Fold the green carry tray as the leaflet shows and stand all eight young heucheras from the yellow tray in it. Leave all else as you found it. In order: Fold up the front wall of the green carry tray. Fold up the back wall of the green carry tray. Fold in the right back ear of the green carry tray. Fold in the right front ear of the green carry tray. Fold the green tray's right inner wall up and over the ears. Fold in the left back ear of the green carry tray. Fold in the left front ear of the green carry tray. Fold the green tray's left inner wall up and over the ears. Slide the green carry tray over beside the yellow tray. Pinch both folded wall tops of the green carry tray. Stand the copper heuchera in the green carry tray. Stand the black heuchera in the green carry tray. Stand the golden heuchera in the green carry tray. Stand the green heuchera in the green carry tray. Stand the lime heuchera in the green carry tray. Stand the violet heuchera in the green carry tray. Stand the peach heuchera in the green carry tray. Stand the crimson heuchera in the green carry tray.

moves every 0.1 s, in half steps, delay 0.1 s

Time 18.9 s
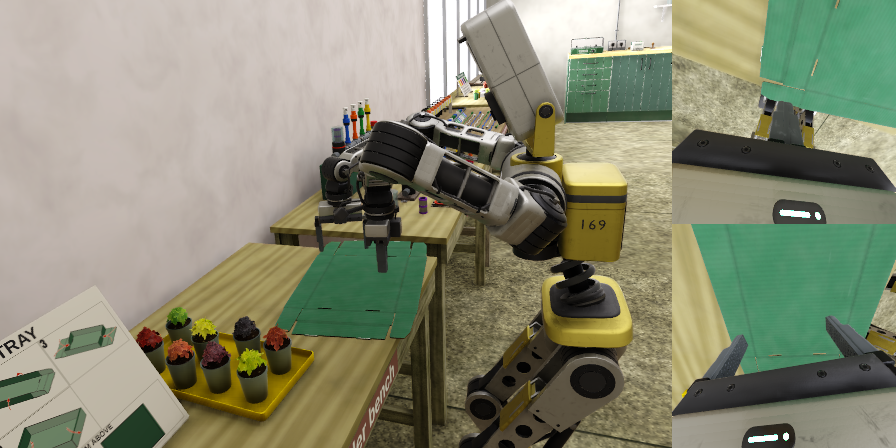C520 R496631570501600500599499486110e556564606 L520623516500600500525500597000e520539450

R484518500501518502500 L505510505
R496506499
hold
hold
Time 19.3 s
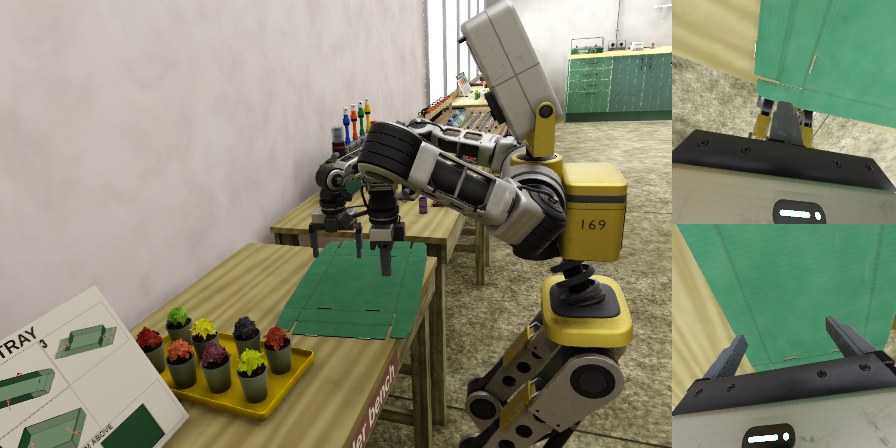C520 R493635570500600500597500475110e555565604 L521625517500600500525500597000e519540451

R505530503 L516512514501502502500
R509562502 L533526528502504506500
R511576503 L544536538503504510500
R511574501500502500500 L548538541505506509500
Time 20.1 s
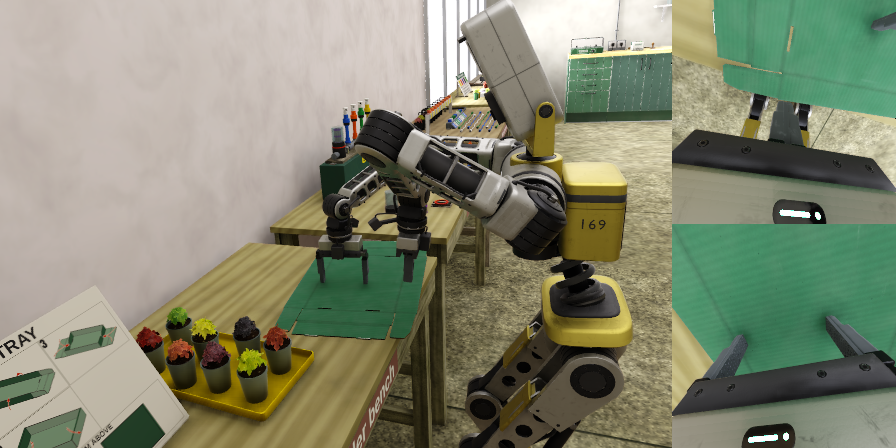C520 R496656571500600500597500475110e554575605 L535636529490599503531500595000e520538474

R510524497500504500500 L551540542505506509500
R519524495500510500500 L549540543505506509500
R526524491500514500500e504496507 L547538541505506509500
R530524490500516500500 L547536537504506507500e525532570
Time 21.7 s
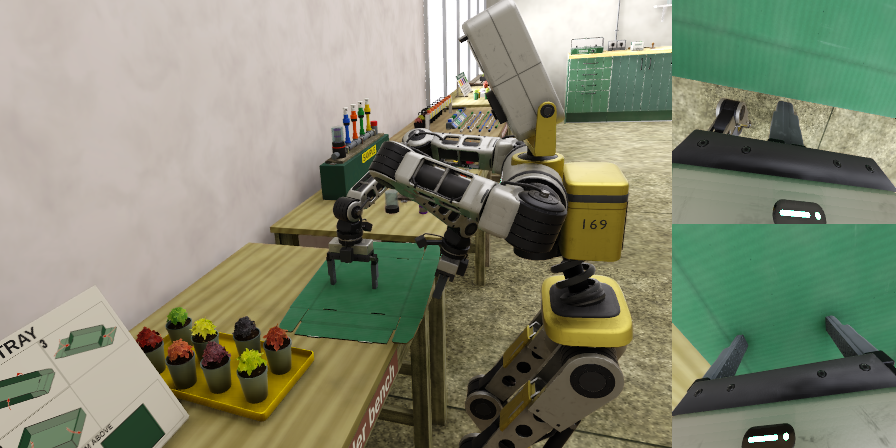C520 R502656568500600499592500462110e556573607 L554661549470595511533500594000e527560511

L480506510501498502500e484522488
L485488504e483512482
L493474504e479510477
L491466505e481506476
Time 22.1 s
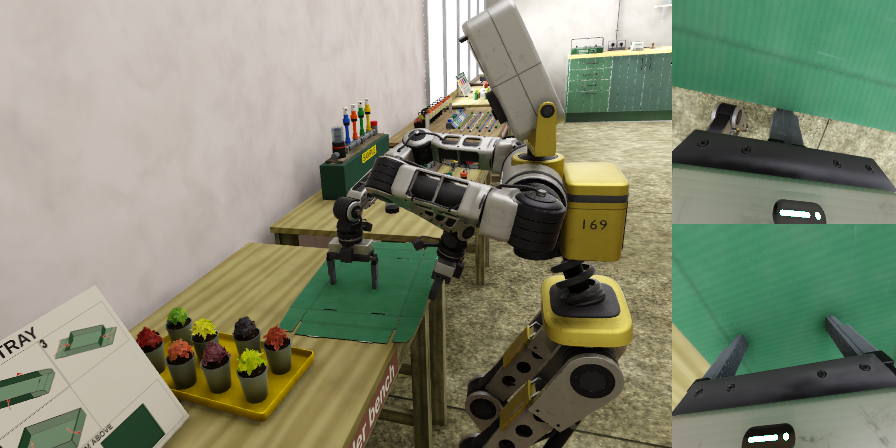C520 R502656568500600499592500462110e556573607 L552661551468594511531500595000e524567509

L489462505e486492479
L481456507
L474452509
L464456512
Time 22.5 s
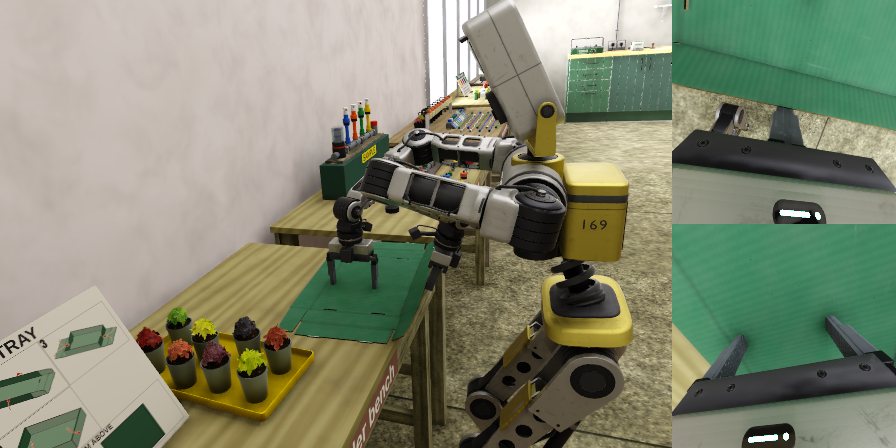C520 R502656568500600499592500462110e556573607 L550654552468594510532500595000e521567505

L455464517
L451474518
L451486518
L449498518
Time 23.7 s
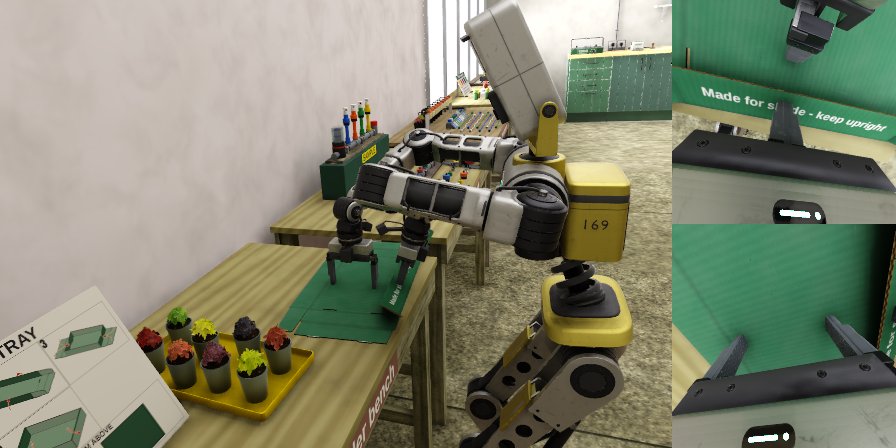C520 R502656568500600499592500462109e555574607 L532652558472595510532500595000e516567497

L525476491500480485500
R506536500502502499500 L553470481502474483500e500482494
R506530500 L568472475501472481530
R506502500 L545464481501470481500
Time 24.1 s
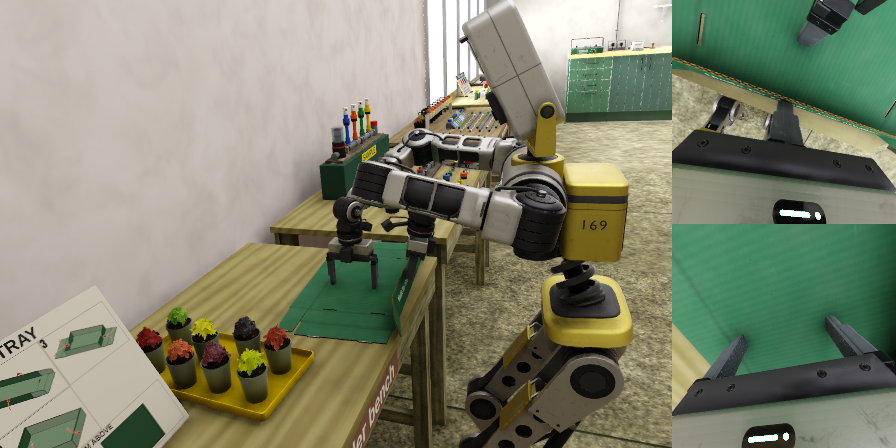C520 R502656568500600500592500462109e556573607 L540647555480598506516497599001e516565496

R505470503500502500460 L509454489500470484540
R488444516500500500460 L483462492498470486540
R469440529499496498460 L472476495499470490540
R451466542499494498460 L462492496500470494540
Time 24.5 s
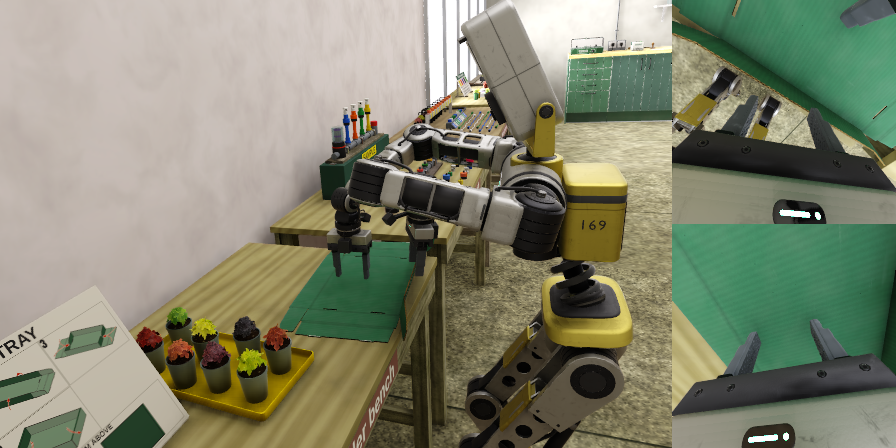C520 R501649570501600500593499462070e557570608 L542639552490599503493497600085e514563491

R443492551499492496460 L454500498500468494500
R447502550499492496469 L451504497500468494500
R456502543499492498500 L453504496501468496500
R475500523 L455502496499468496500e496498487
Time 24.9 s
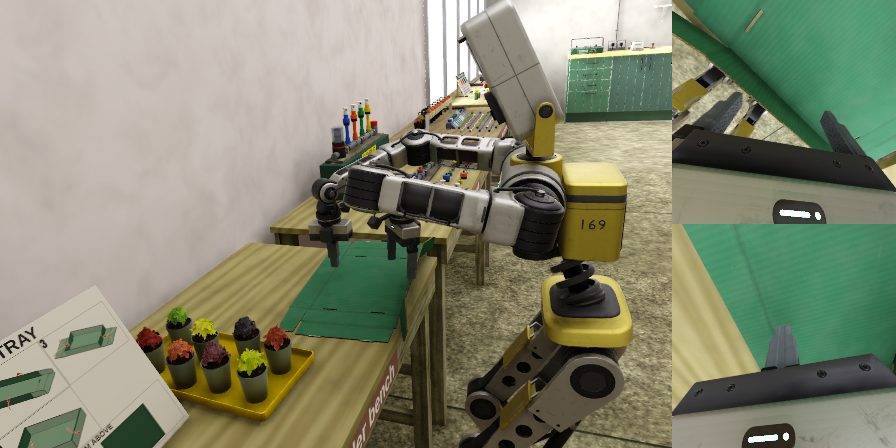C520 R489646581504600499595496468000e554573605 L532639551494600501469497595110e512564486

R491500507 L453502496499468496500
L451502497501468496500
L453504496501470496500
L456502498501470496500
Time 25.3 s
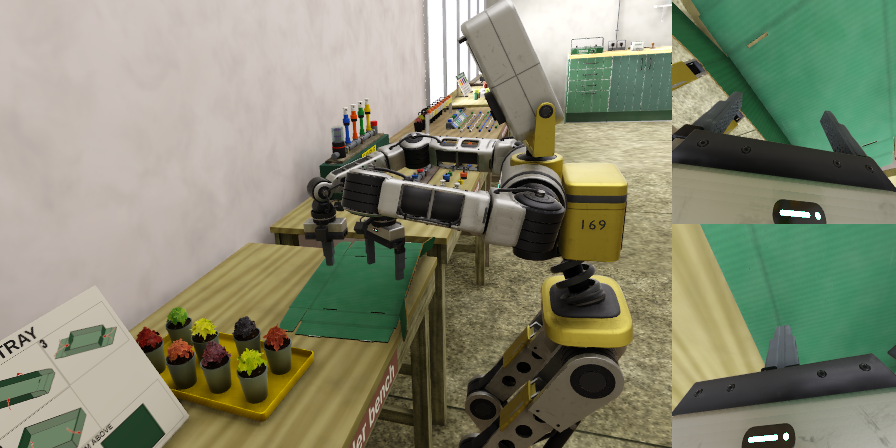C520 R487646583503600499595496469000e553574603 L520639550498600500444499583110e510565482

L460502499499472496500
L477502498499484498500
L494502500
hold
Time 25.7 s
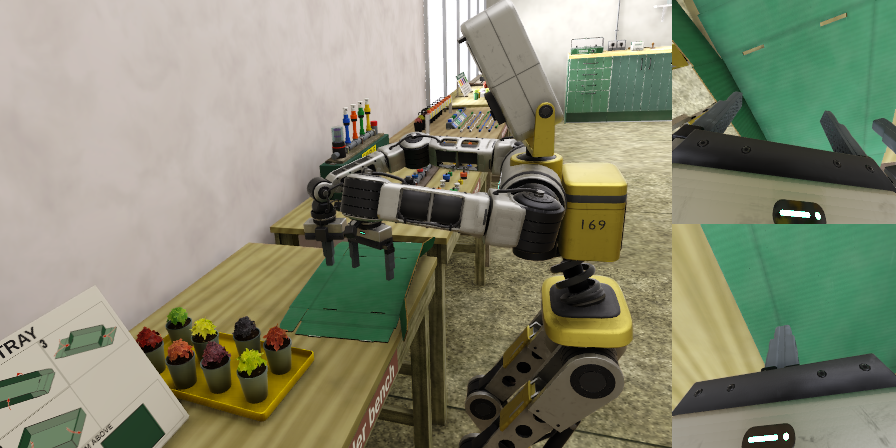C520 R487646583503600499595497469000e553574603 L514639550500600500433500574110e510566480

hold
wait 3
L502500499
hold
hold
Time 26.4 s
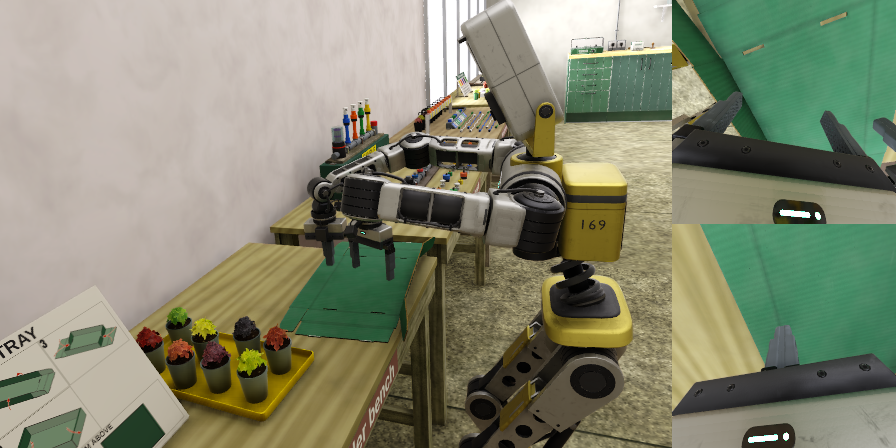C520 R487646583503600499595497469000e553574603 L515639550500600500434500575110e510566480

hold
R502502501500502500500 L499528502
R503502503 L499554504500498500500
R501502504500502500500 L500564506
R503502503500504500500 L499560504500498500500
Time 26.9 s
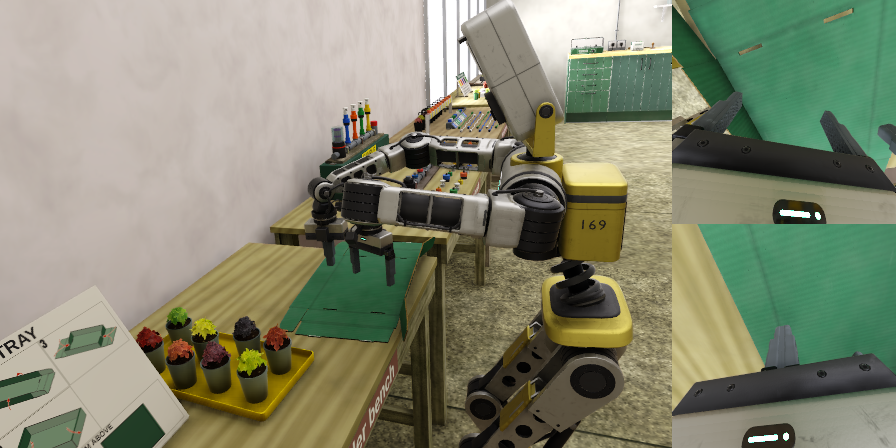C520 R488646583503600499595497468000e553574603 L515645551500600500433500574110e510570482

L501548502e501522512
R503502503500502500500 L501536502
R503502503500504500500 L501526502
R503504503 L503524497
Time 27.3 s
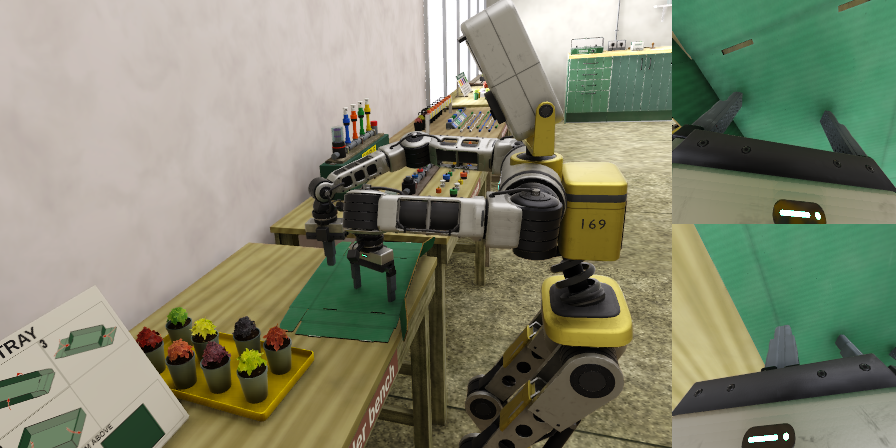C520 R488646584503600499594497466000e554574604 L514656551500600500432500574110e510575484

R503504503500502500500 L516520491500502500500
R503504503500504500500 L533520483500506500500
R501502504 L547520475500508500500
R501500504500502500500 L554520471500508500500
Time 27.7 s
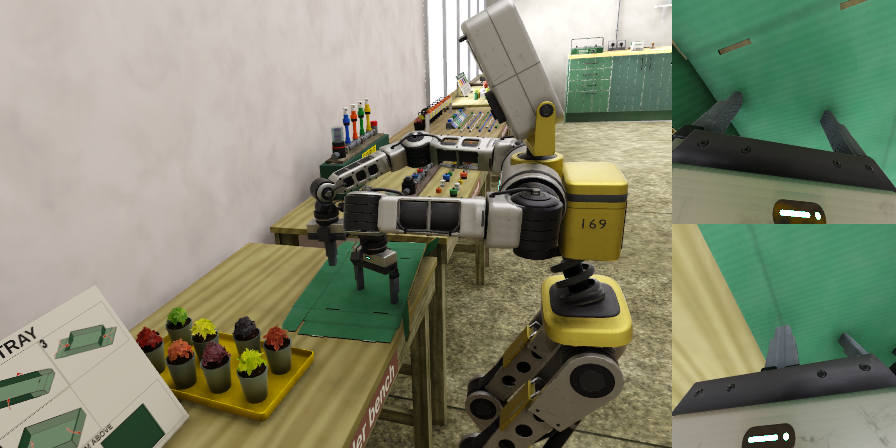C520 R489647584503600499593497463000e554574605 L517656550500600500434500575110e510575484

R503502503500504500500 L556520470500508500500e497498490
R503502503 L554520471500508500500e498498494
L548520472500508500500e499502496
L541520476500508500500e499502498
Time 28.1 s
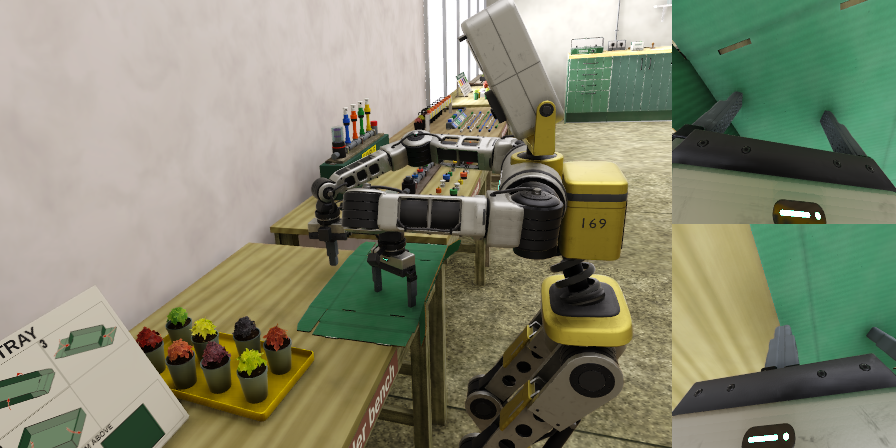C520 R490647585503600499592497461000e555574606 L529656545500600500438500579110e509573482

L525520485
hold
hold
R501514502 L503516497503500503500
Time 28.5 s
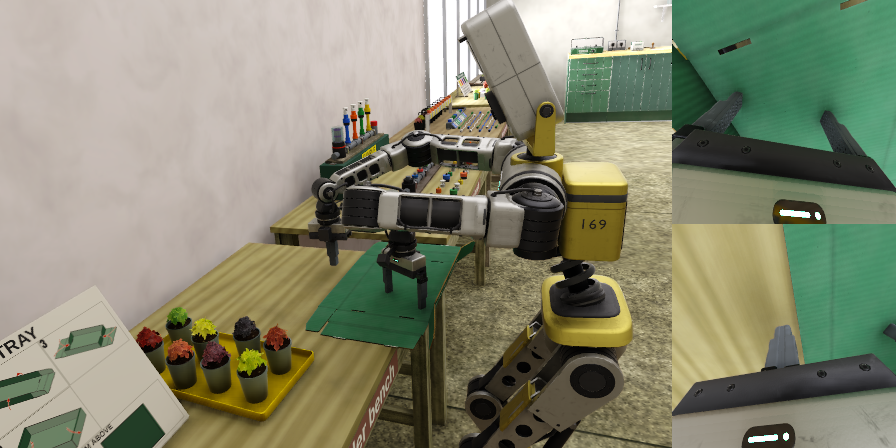C520 R490647585503600499592497461000e555574606 L533656543500600500441500581110e509572481

R501526502499502498500 L502512499505500509500
R502530501 L502508499506500513500
R502528501 L502508501508500512500
R502528501 L502508501507500509500
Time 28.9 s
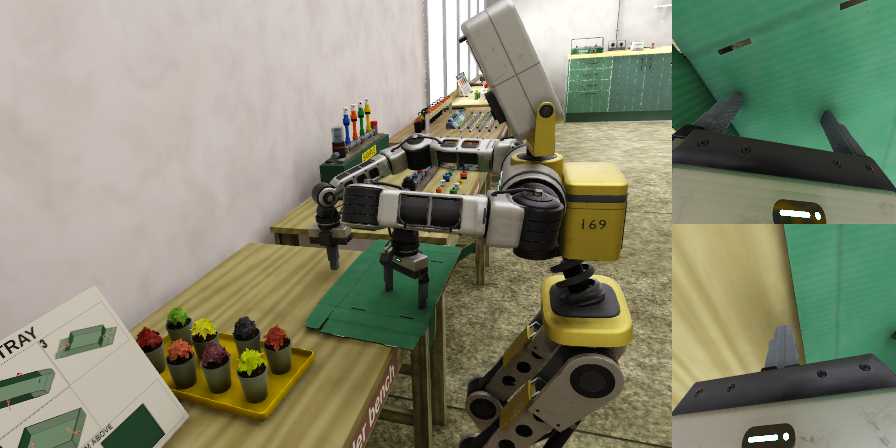C520 R490652585504600499592496460000e554577606 L534656543493600502441494581110e510571482

R502526501 L500508500503500503500
R512518497 L500510500
R520506490
R516498491 L500514500499500496500
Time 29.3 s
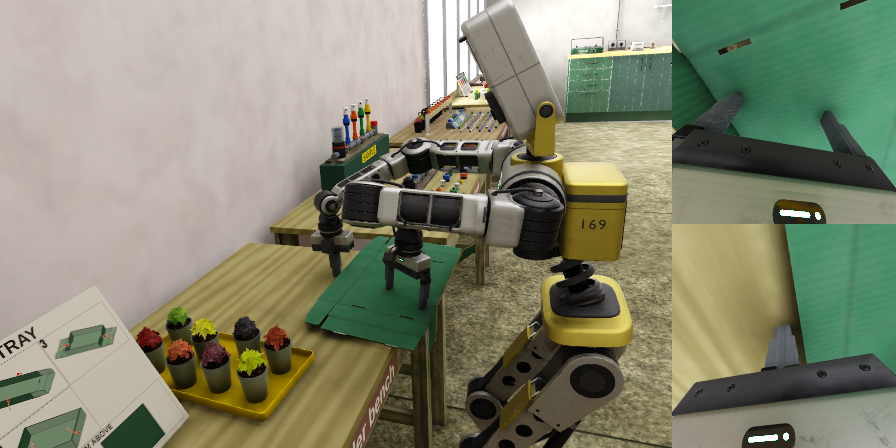C520 R492657585504600499592496461000e555578607 L534656543491600504442492581110e510570482

R510496497 L500518500497500490500
R506488498497500497500 L500522500497500488500
R507480496496500493500 L499526498495500489500
R511474493495500489500 L499530498495500491500
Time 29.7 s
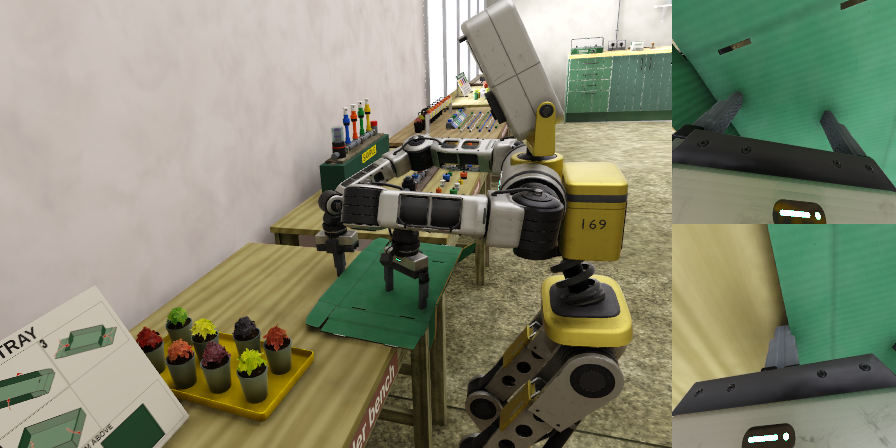C520 R494656584504600498592495460000e556577609 L534656543497600502442497581110e509572482

R516470489494500487500 L498534499495498491500
R525468485492500486500
R534468480491500482500e505478503 L498534499497498497500
R544476478490500478500
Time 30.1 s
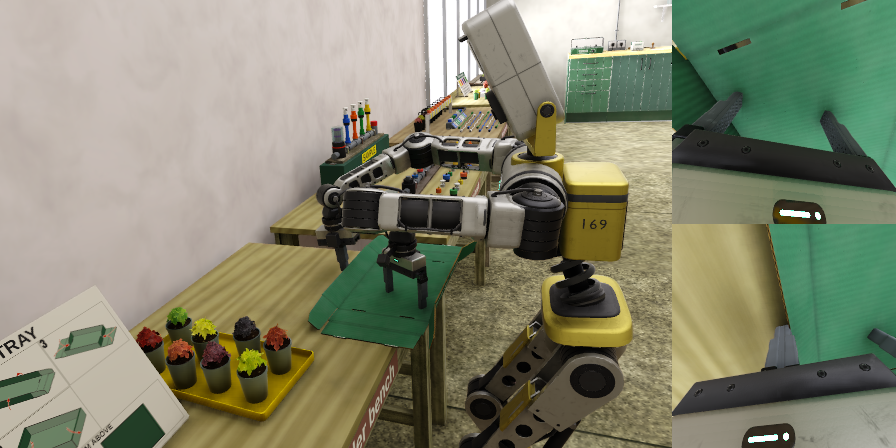C520 R498650583512599495591487460000e556576609 L534656543501600501442500581110e509573481

R549486476490498478500 L498534499498498499500
R549504476490498478500
R547520477490500480500
R540534481495500491500
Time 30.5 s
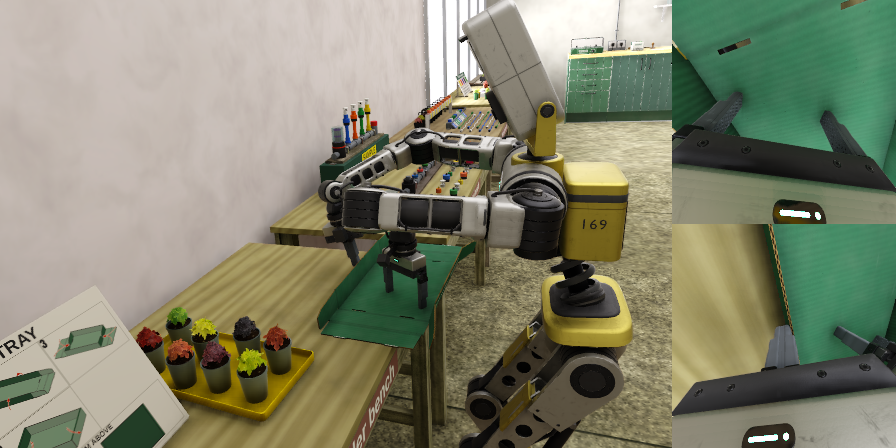C520 R507646579525596489588472461000e557574610 L534656543500600500442500581110e509573482

R531544485501498502500
R521550492502498506500
R512552497503500503500
R506548498
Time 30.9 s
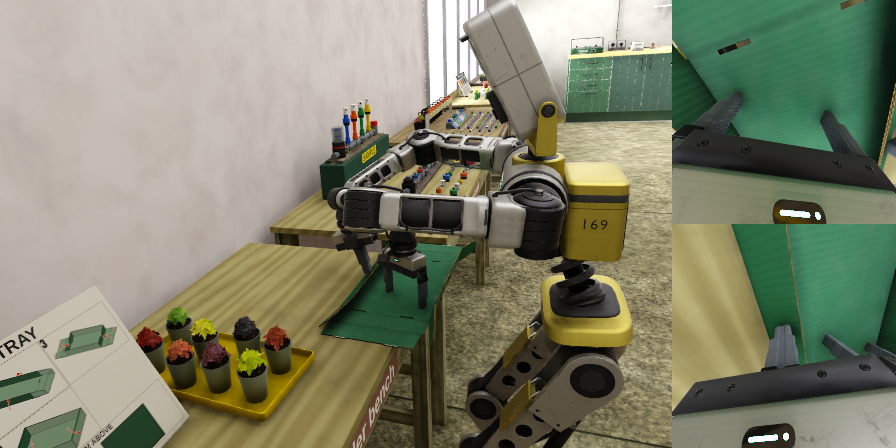C520 R513651576526596488588472462000e559575613 L534656543500600500442500581110e509573482

R501538502501500502500
R491510507501500504500
R478484512505500509500
R458472520509500516500
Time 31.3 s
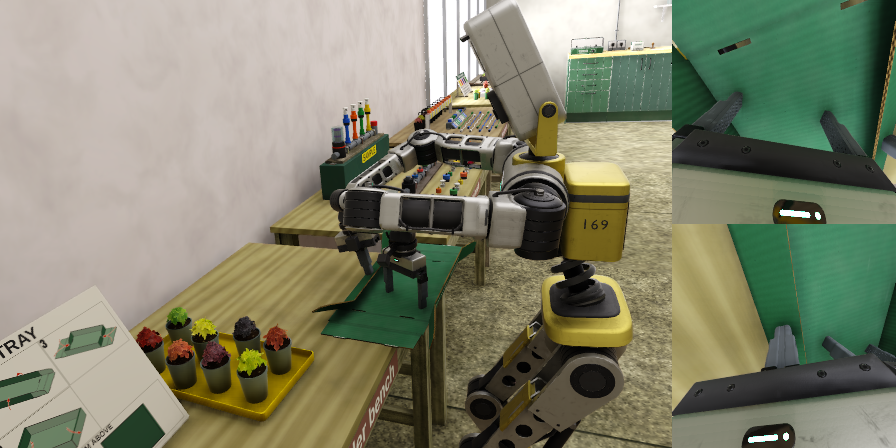C520 R514652575525596489588473462000e560575613 L534656543500600500442500581110e509573482

R446476529510500522500
R456492545511500524500
R476508565511500524500
R495516578507500519500
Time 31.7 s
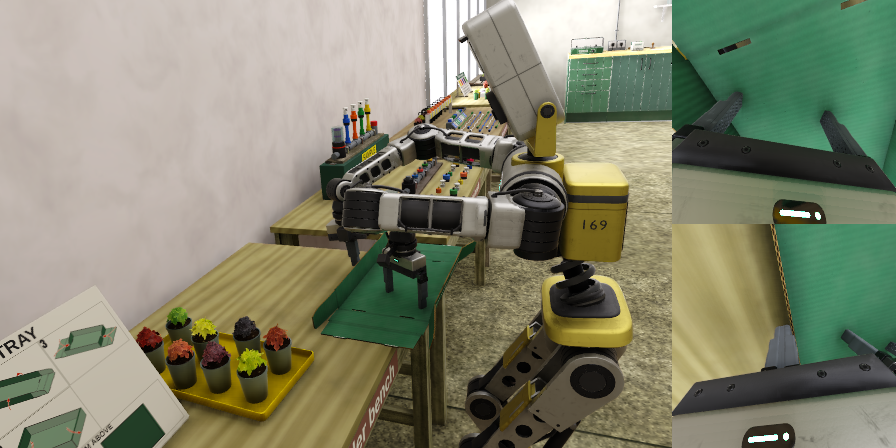C520 R505647582510599496591489461000e561571614 L534656543500600500442500581110e509573482

R509514585503500512500e543496544
R522512587502500506500e545494542
R530510585
R534510586
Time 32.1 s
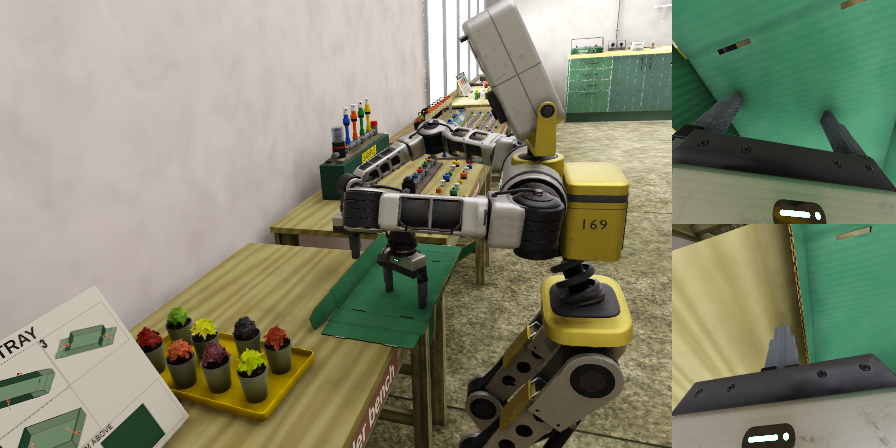C520 R508649602500600500592500460000e573570626 L534656543500600500442500581110e509573482

R535508588
R535508588
R534510586
R534510586
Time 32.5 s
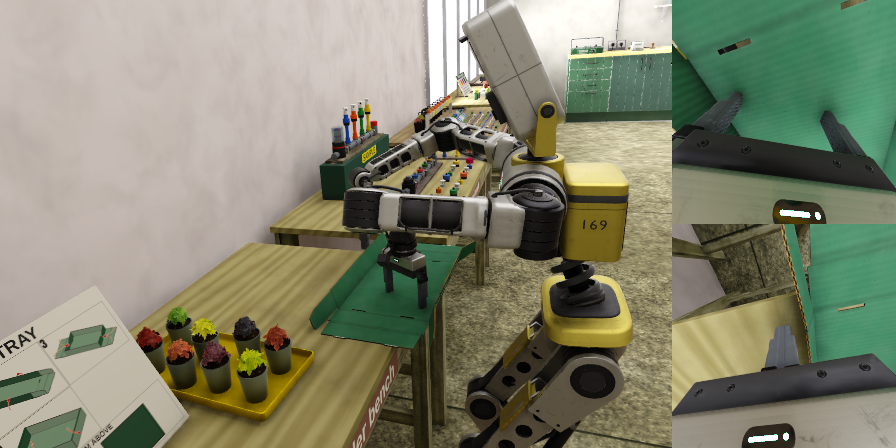C520 R515650619499600500592500460000e581571632 L534656543500600500442500581110e509573481

R538508579
R559502534e558492523
R580496482
R578494443
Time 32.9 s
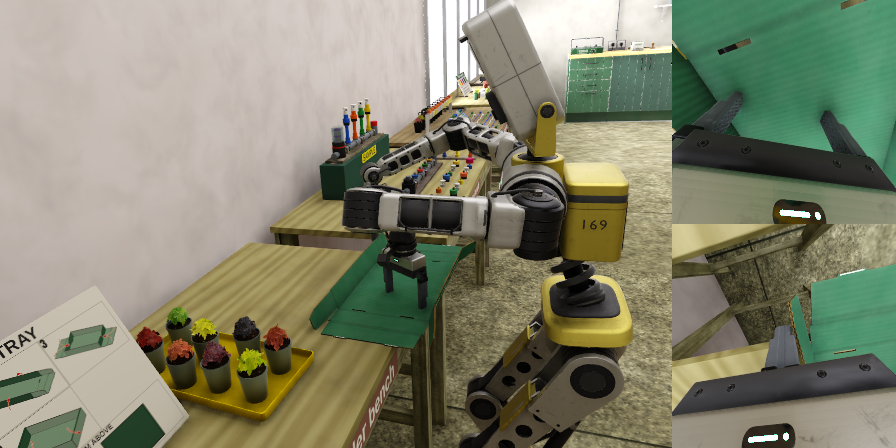C520 R525651633500600500592500460000e593572637 L534656543500600500442500581110e509573481

R561496421
R530498407498500499500
R502500402494500500500
R475502407485500504500e462494490
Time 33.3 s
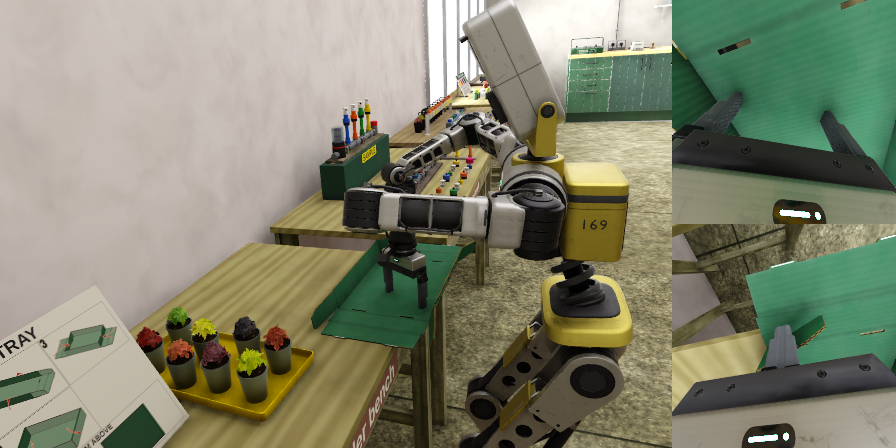C520 R539649617499600500592501460000e603570640 L534656543500600500442500581110e509573482

R458504422479500508500e459498488
R467502455485500506500
hold
hold
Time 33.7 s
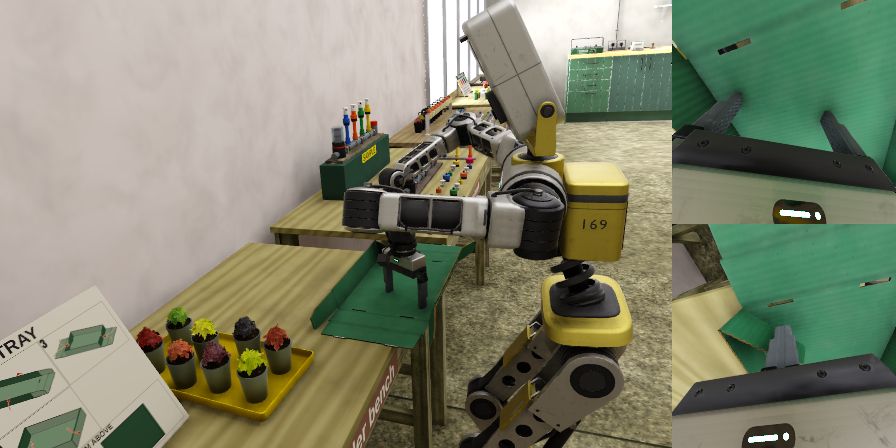C520 R533649600495599489592500460000e595570638 L534656543500600500442500581110e509573482

hold
hold
hold
R495506504
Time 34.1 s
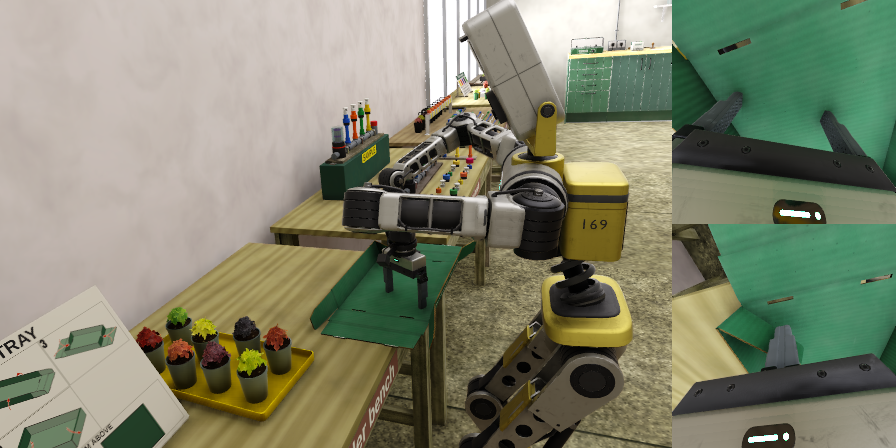C520 R533649600495599488592500460000e595570638 L534656543500600500442500581110e509573482

hold
R497506503
hold
hold
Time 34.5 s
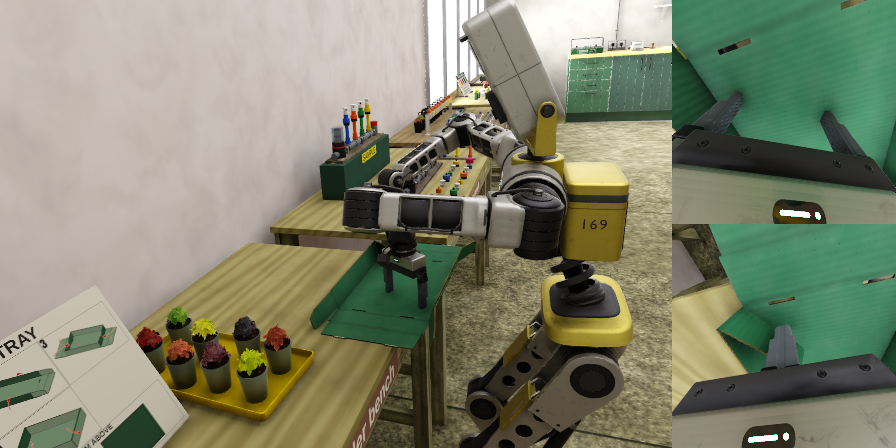C520 R533650601495599488592500460000e595570638 L534656543500600500442500581110e509573482

R521492525502500493500
R549482549505500488500
R562476560507500488500
R568476558508498485500
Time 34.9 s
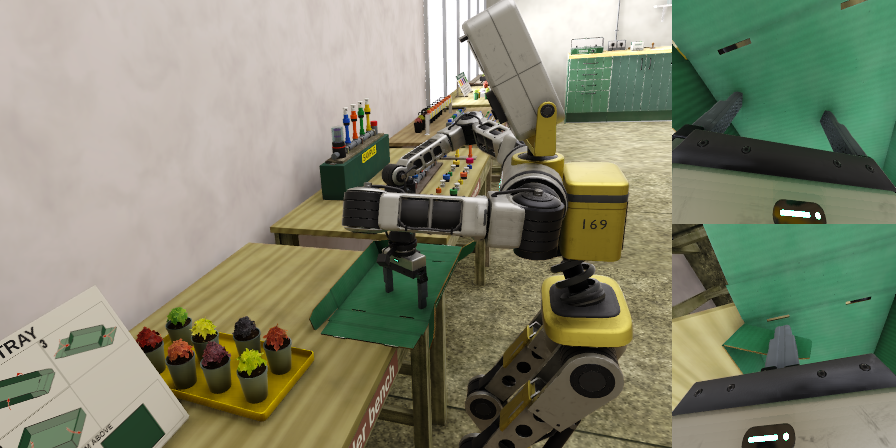C520 R540647608500600491592497460000e601570640 L534656543500600500442500581110e509573482

R578478536506498484500
R589482507504500484500
R591488477501500487500
R589494455497500488500
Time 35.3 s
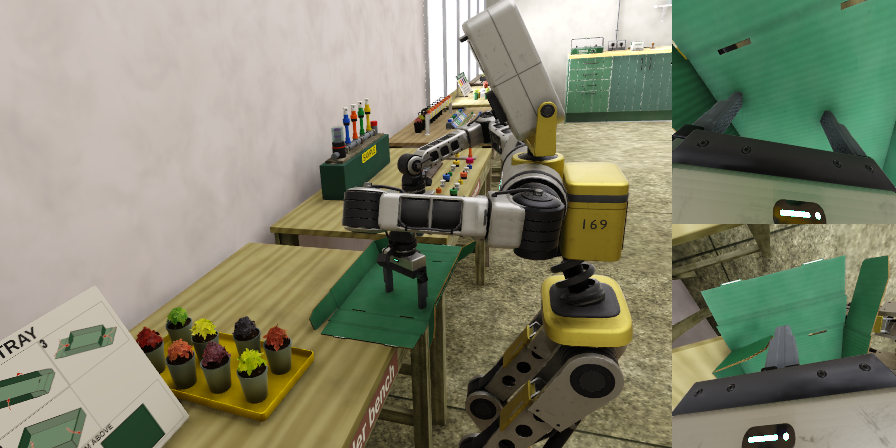C520 R561641611511599495591488460000e620572642 L534656543500600500442500581110e509573482

R587496447497500488500
R587494445495500489500
R586494443489500484500
R585500446485502475500
